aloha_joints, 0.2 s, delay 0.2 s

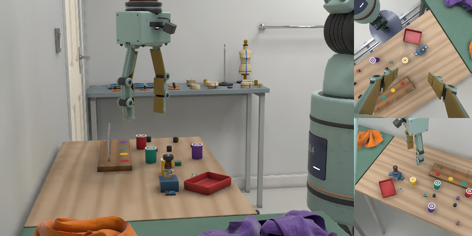R joints -8 28 126 -3 26 53, 623 72 184, 1 -2 -100, 68 73 -1, 108. Torso joints 144. Camera 683 1279 389, -11 -98 -19, -99 12 -1
[-0.132, 0.492, 2.191, -0.047, 0.451, 0.924, 0.62, 0.144]

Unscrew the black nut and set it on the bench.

[-0.229, 0.503, 2.239, -0.001, 0.398, 1.130, 0.57, 0.144]
